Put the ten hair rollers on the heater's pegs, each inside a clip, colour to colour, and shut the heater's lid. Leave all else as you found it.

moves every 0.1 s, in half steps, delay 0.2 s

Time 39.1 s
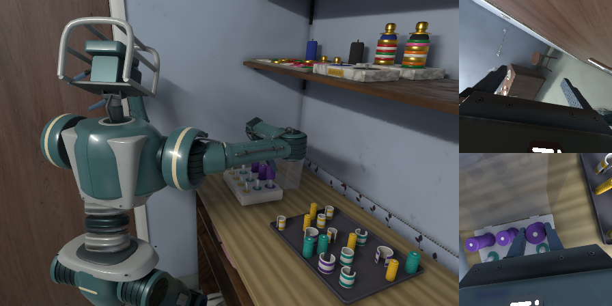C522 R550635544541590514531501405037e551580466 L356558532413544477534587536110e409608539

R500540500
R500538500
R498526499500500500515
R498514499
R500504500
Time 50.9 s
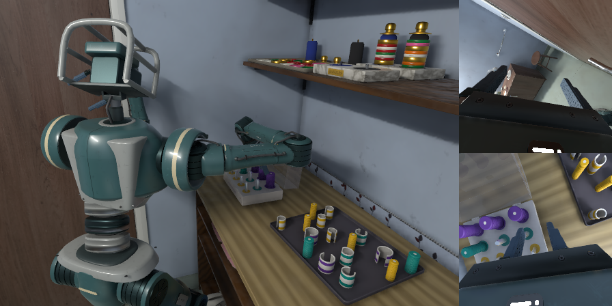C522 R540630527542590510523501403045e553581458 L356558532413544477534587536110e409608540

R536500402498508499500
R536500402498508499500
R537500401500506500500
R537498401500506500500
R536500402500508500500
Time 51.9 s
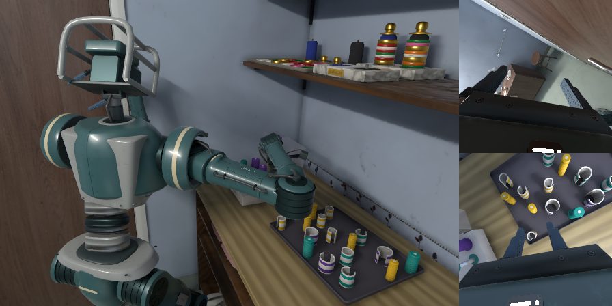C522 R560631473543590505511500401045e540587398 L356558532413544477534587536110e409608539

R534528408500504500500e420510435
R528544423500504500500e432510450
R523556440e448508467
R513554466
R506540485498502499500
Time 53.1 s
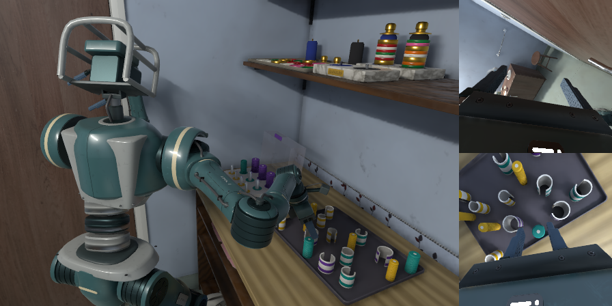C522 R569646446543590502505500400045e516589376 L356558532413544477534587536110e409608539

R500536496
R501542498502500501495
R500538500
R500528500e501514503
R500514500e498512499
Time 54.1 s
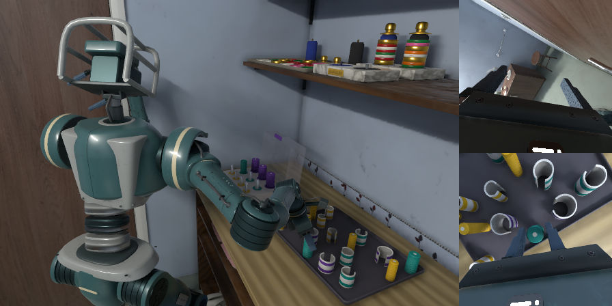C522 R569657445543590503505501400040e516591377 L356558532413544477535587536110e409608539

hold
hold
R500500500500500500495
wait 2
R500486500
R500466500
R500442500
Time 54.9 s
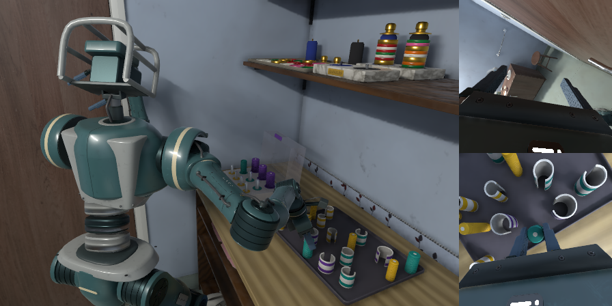C522 R569656445543590503505501400030e516591377 L356558532413544477534587536110e409608539

R499424504e496492499
R494410515e506494502
R490406531e525494514
R478422556498496499500e552490533
R468442578e572492552
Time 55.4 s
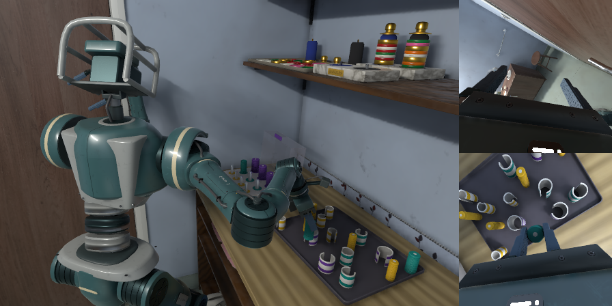C522 R568637447543590503505501400030e516589376 L356558532413544477534587536110e409608539

R460462592500494500500
R457478599500492500500
R456492601500492500500
R456498601500492500500
R457500599502492501500
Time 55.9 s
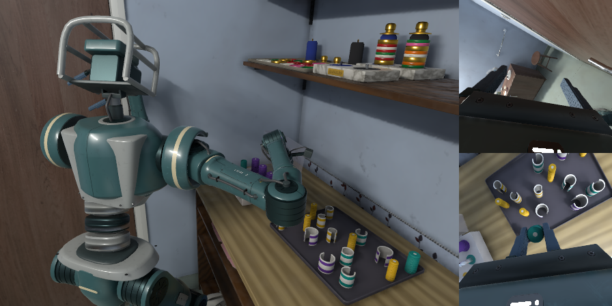C522 R559625470543590505511500401030e534586390 L356558532413544477534587536110e409608539

R457500599502492501500
R456502601500492500500
R456502601500492500500
R456500601500492500500
R457500599500492500500
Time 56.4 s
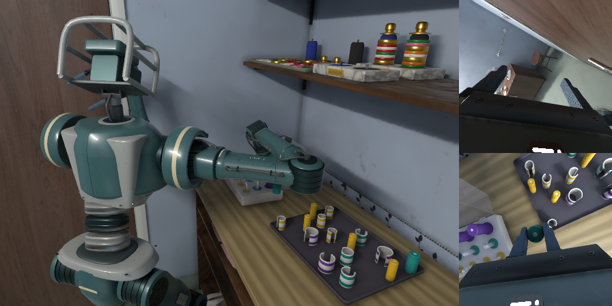C522 R547625497543590508518500402030e551583420 L356558532413544477535587536110e409608539

R456500601502492501500
R456500601502492501500e493492611 Le499500502
R456500601500490500500
R456498601500490500500
R456500601502492501500
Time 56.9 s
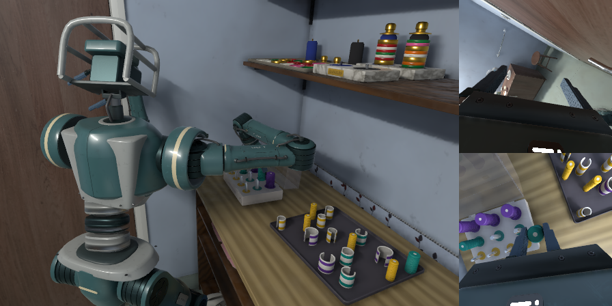C522 R536625524542590511525500403030e554582453 L356558532413544477535587536110e409608539

R457502599503494499500
R459506594
R463510584500496500500
R473518563
R485520537
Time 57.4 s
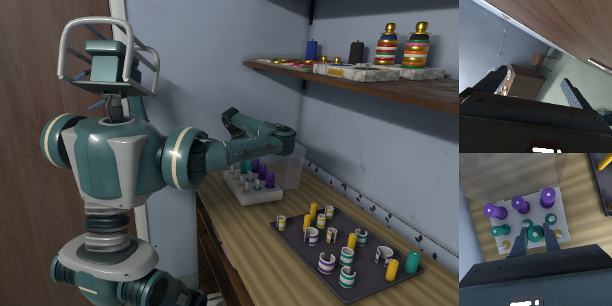C522 R524626551541590513530500405030e545581480 L356558532413544477535587536110e409608539

R496514516
hold
hold
R501500498
hold
hold
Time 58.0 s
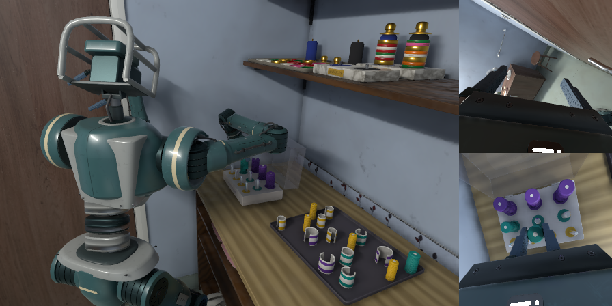C522 R522629558541590513531500405030e540583488 L356558532413544477535587536110e409608539

R510504502
R522510504
R530518505e506500490
R531522508
R519520505
R506520500
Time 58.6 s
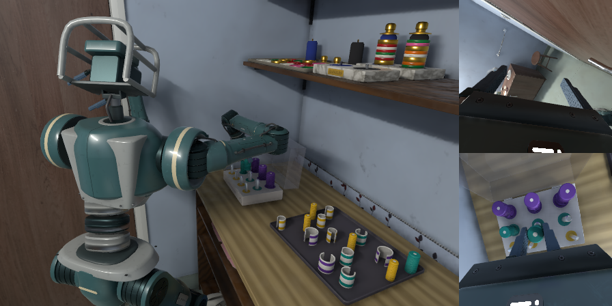C522 R526631559541590513531500405030e541583487 L356558532413544477534587536110e409608539

R500520500
R500522500
R500532500
R500540500
R500538500
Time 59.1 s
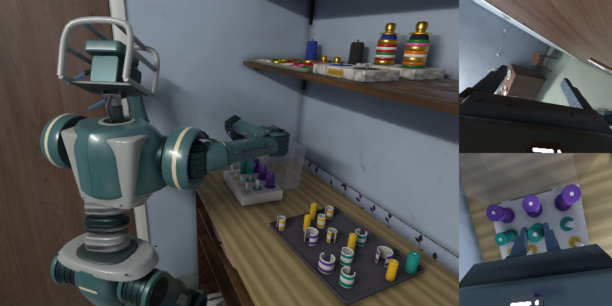C522 R528637559541590513531500405030e541585486 L356558532413544477534587536110e409608539

R498528499500500500515
R498514499
hold
hold
hold
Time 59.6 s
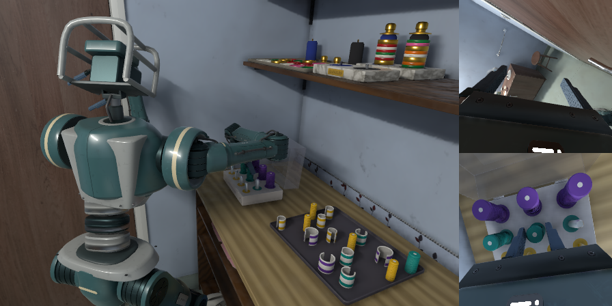C522 R528645559541590513531500405044e541589487 L356558532413544477534587536110e409608539

hold
R500462500
R504426495
R523426468
R544450438
R559476420500502500500
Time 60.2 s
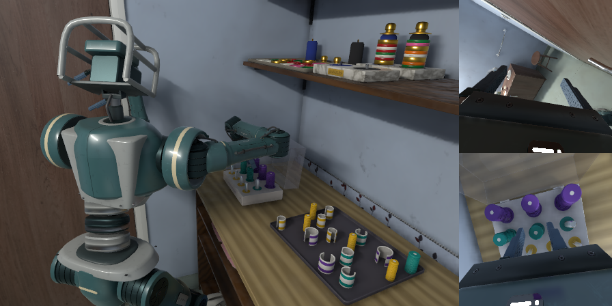C522 R528635558541590514531500405045e542586486 L356558532413544477535587536110e409608539

R563492415
R568500415500504500500
R571502416500506500500
R575502418500508500500
R575500418500508500500
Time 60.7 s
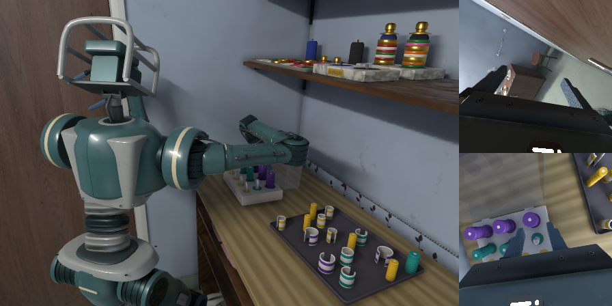C522 R545630537541590513529501404045e552584463 L356558532413544477534587536110e409608539

R575498418498508499500
R576500420498508499500
R576500420500508500500
R577500418500508500500
R576500420500508500500
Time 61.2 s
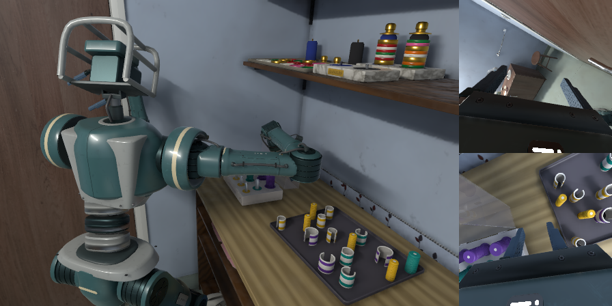C522 R565631514542590510522501402045e554584437 L356558532413544477534587536110e409608539

R578500421500508500500
R578500421500508500500
R578500421498508499500e479506444 Le500502500
R578500421498508499500
R577498423501508498500
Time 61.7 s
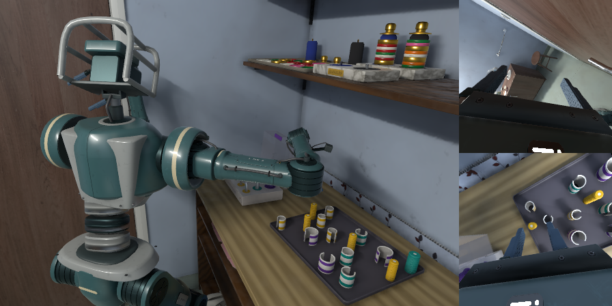C522 R586631492542590507515501401045e550583416 L356558532413544477534587536110e409608539

R576500420501508498500
R576500420500508500500
R578498421500508500500
R578498421499508497500e491504484
R577500418499508497500e495506492
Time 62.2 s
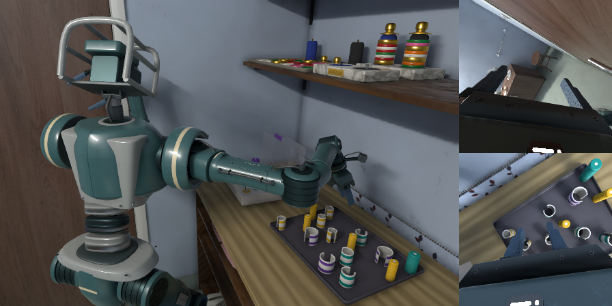C522 R607631471542590504508501400045e545584405 L356558532413544477534587536110e409608539

R578500421500508500500e498504499
R578502421500508500500e502500507
R578504421499508497500e504502512
R576512422499506497500
R572526425498504499500
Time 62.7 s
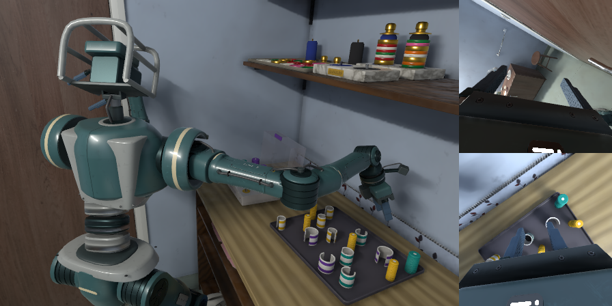C522 R628631449543590501500501400045e544584404 L356558532413544477534587536110e409608539

R564544435500504500500
R549558451
R531554471499502497500
R513542488
R503522497
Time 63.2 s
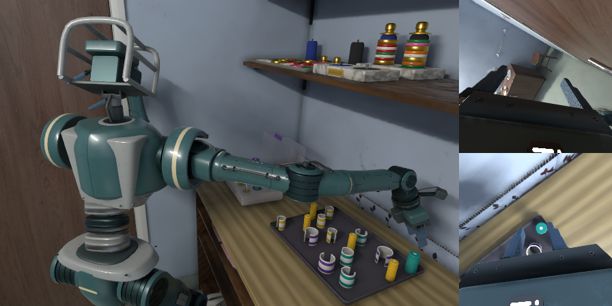C522 R644642432543590500497501400045e548585412 L356558532413544477534587536110e409608539

hold
hold
hold
hold
R498512499
R496526499
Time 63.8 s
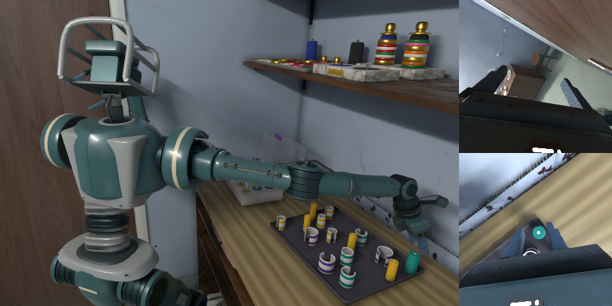C522 R645646431543590499497501400045e549585414 L356558532413544477534587536110e409608539

R496538499
R498544499500500500495
R500540500
R500528500
R499512497
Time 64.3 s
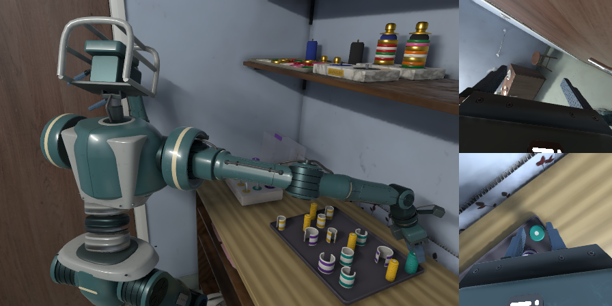C522 R644654431543590499497500400040e549585415 L356558532413544477535587536110e409608539

hold
R500500500
R499500502500500500487
R500502500
hold
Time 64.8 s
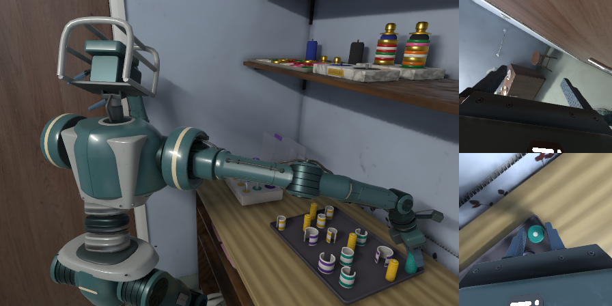C522 R644657430543590499497501400040e550586417 L356558532413544477534587536110e409608539

hold
hold
R500500500500500500496
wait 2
R499484502
R499466502
R502442501
R499424502
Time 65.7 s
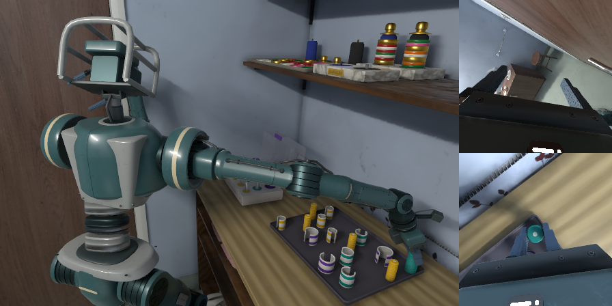C522 R644656430543590499497500400030e550585416 L356558532413544477534587536110e409608539

R489412511e487500473
R476408523500498500500e488504470
R456420541
R439438558500496500500
R426462568499494502500
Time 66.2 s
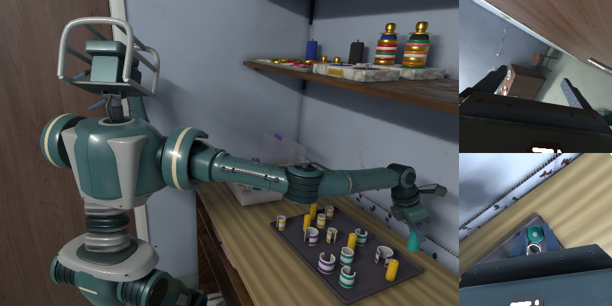C522 R642635433543590499497501400030e547585409 L356558532413544477534587536110e409608539

R422480575501494503500
R419494576501492503500
R416500577501492503500e492502488
R416504579501490503500e493506495
R416504579501490503500e500504500
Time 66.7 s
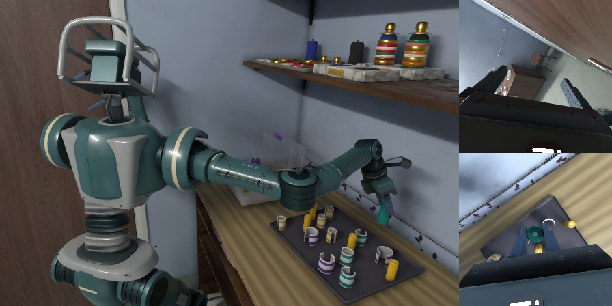C522 R623625450544590501502500400030e542584401 L356558532413544477534587536110e409608539

R414504576501492503500e505500508
R415504574499492502500
R416504577499490502500
R416502577501490503500
R417502575501492503500
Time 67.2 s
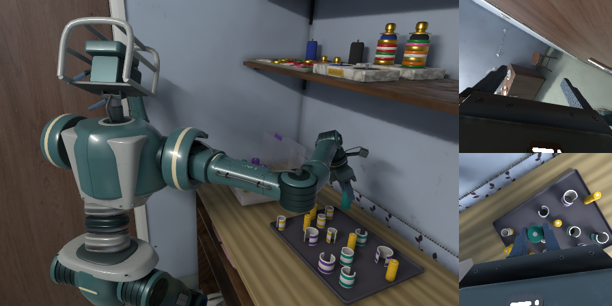C522 R601625470544590504509500400030e543584402 L356558532413544477534587536110e409608539

R419502576500492500500
R419502576500492500500
R420502574499492502500
R418500573499490502500
R418500573500490500500
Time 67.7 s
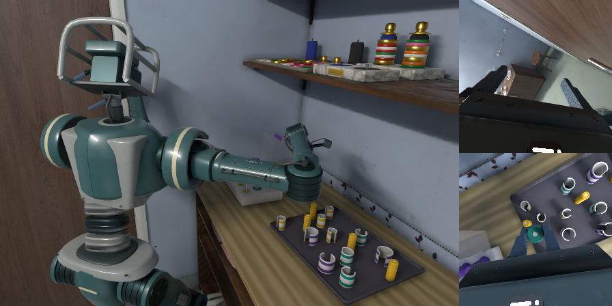C522 R579625491543590508517500401030e548583413 L356558532413544477534587536110e409608539

R420500574500492500500
R420500574501492503500e516498586
R420500574501492503500e510492590 Le501500498
R420500574500492500500e504490594
R420500574500494500500
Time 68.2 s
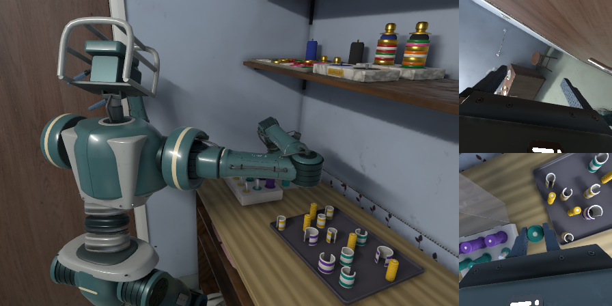C522 R557625511542590511525500403030e554583433 L356558532413544477534587536110e409608539

R420502572500494500500
R424506569
R430510563
R450518545500498500500
R471520525
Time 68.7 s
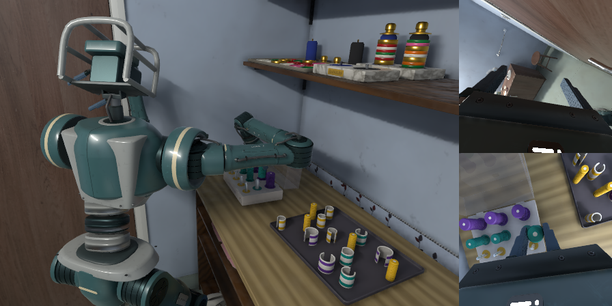C522 R536626531541590513530500405030e553582460 L356558532413544477534587536110e409608539

R487514510
hold
hold
R500500500
R502500501
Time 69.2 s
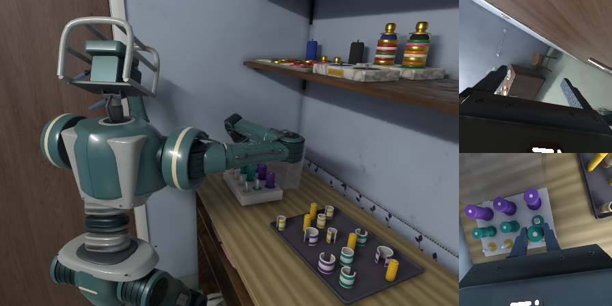C522 R529629538541590514531500405030e550583470 L356558532413544477535587536110e409608539

R511504504
R521510506
R529518507
R531522508
R519522505
R506520502
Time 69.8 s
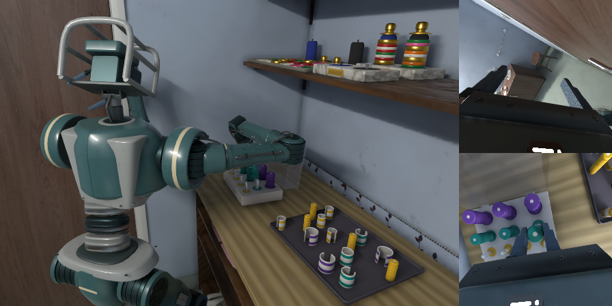C522 R533632539541590514531500405030e550584469 L356558532413544477534587536110e409608539

R500520500
R500522500
R500532500
R498540499
R500536500e500506500
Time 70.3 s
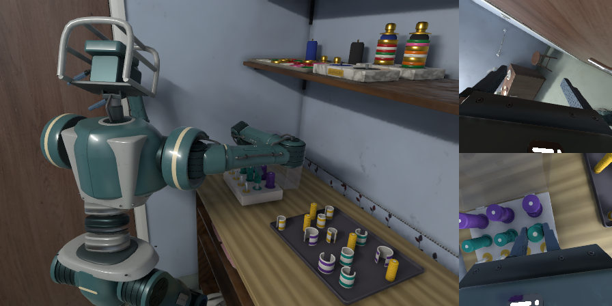C522 R535638540541590514531500405030e550586468 L356558532413544477534587536110e409608539

R500528500500500500515
R500514500
hold
R500500500
hold
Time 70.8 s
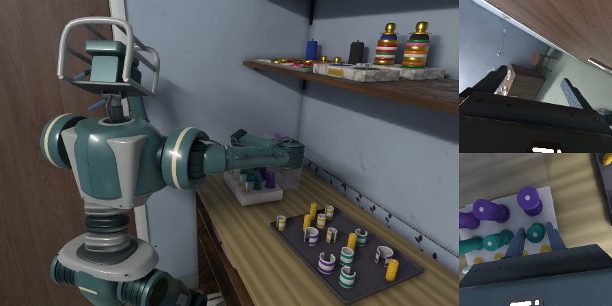C522 R535646540541590514531500405045e550589468 L356558532413544477534587536110e409608539

hold
R500460500
R506426496500500500495
R533430476
R562456456
R581476441
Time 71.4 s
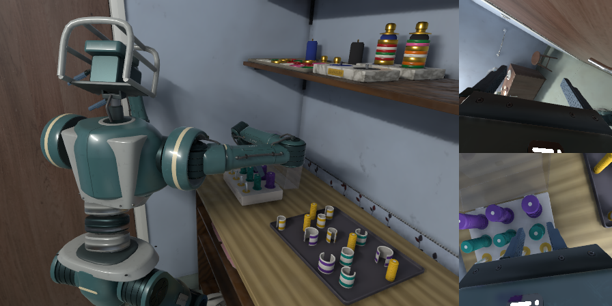C522 R536636539541590514531501405045e551586467 L356558532413544477535587536110e409608539

R585488437
R587494435500500500500
R587500435
R587504435
R585506437
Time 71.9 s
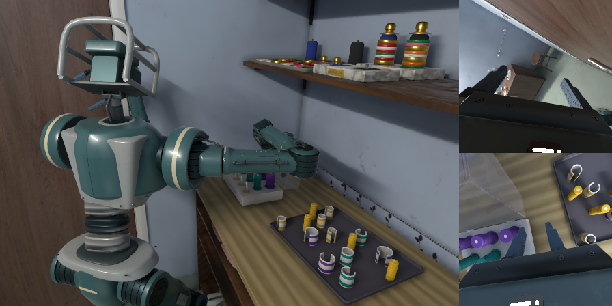C522 R558631522541590514531501405040e554584445 L356558532413544477534587536110e409608539

R584514438
R582526440
R570546448
R555558459
R531554476
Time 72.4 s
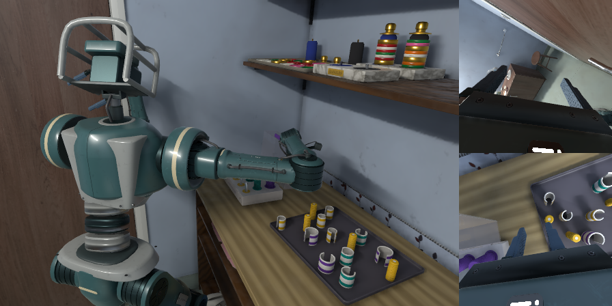C522 R580635505541590514531500405040e552584425 L356558532413544477534587536110e409608539

R513542490
R503524497
hold
hold
hold
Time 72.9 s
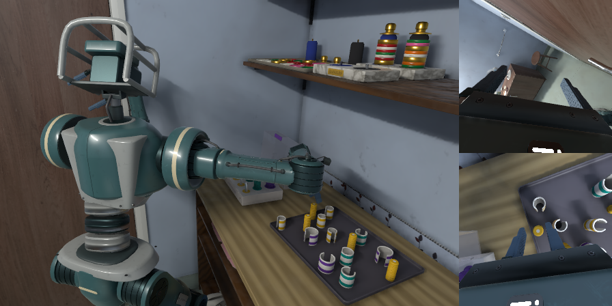C522 R586646501541590514531500405040e551584421 L356558532413544477534587536110e409608539

R501510498
R503522499
R503534497
R503540499502500501493
R500536500
R500526500500500500500
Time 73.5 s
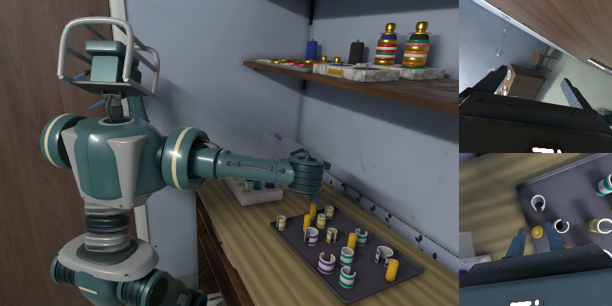C522 R587652500541590514531500405039e551584421 L356558532413544477534587536110e409608539

hold
R500504500
hold
R500500500500500500488
hold
hold
